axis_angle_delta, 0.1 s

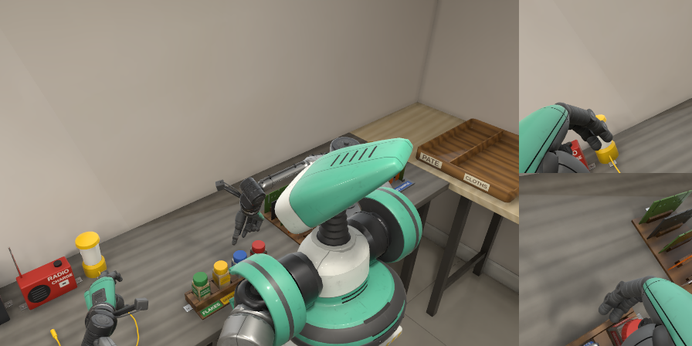R 419 -5 153, -2 41 -91, 54 -76 -36, 61, tips 15 9 124, 24 84 125, 6 85 125, -10 39 65, -21 39 59. L 373 403 219, 41 -44 -80, -86 10 -50, 60, tips 15 -9 124, 24 -84 126, 6 -84 125, -10 -40 66, -22 -39 60. Base. Camera -481 623 1130, 65 -52 -56, -62 -78 0

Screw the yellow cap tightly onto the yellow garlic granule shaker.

right position: 2.6 -5.7 0.9; rotation: 0.75 -0.47 0.46 11.9; gripper: 6.0; thumb: 0.0 0.0 0.0; index: 0.0 0.0 0.0; middle: 0.0 0.0 0.0; ring: 0.0 0.1 0.0; little: 0.0 0.0 0.0
left position: 0.0 0.1 0.0; gripper: 6.0; thumb: 0.0 0.0 0.0; index: 0.0 0.0 0.0; middle: 0.0 0.0 0.0; ring: 0.0 0.0 -0.1; little: 0.0 0.0 0.0
base: 0.0 0.0 0.0
